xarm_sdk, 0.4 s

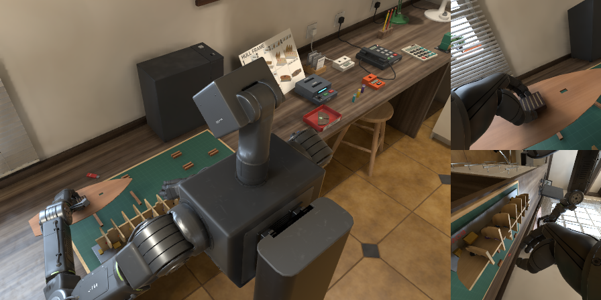R 462 -6 161, 81 -6 -59, 9 100 2, 17, tips 13 24 104, 20 54 105, 5 54 105, -8 34 55, -18 33 50. L 599 262 171, 23 -41 -88, -97 1 -25, 28, tips 12 -19 104, 20 -59 105, 6 -60 105, -8 -36 47, -18 -35 42. Base. Camera -317 370 1135, 57 -46 -68, -63 -78 0
right.set_servo_cartesian([462.4, -6.4, 161.3, 177.7, 54.0, 172.8])
right.set_gripper_position(184)
right.move_thumb(12.6, 24.2, 104.1)
right.move_index(20.1, 54.3, 105.3)
right.move_middle(4.9, 54.2, 105.4)
right.move_ring(-8.0, 33.8, 55.2)
right.move_little(-17.5, 32.8, 49.7)
left.set_servo_cartesian([598.9, 262.1, 170.9, -164.0, -23.1, -97.1])
left.set_gripper_position(299)
left.move_thumb(12.2, -18.6, 104.5)
left.move_index(19.9, -59.3, 105.2)
left.move_middle(5.8, -59.7, 105.1)
left.move_ring(-8.5, -36.4, 47.0)
left.move_little(-18.2, -34.8, 42.4)
base.move(0.0, 0.0, 0.0)

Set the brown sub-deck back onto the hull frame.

right.set_servo_cartesian([475.0, -109.2, 177.9, 179.2, 39.5, 161.5])
right.set_gripper_position(182)
right.move_thumb(12.6, 24.0, 104.0)
right.move_ring(-8.0, 34.0, 55.3)
right.move_little(-17.9, 33.0, 49.2)
left.set_servo_cartesian([535.5, 179.7, 165.4, -171.4, -23.3, -93.6])
left.set_gripper_position(143)
left.move_thumb(15.2, -43.5, 96.5)
left.move_index(18.4, -44.8, 101.1)
left.move_middle(5.4, -49.7, 101.0)
left.move_ring(-8.9, -35.9, 46.5)
left.move_little(-17.6, -34.0, 43.1)
base.move(0.0, 0.2, 0.0)
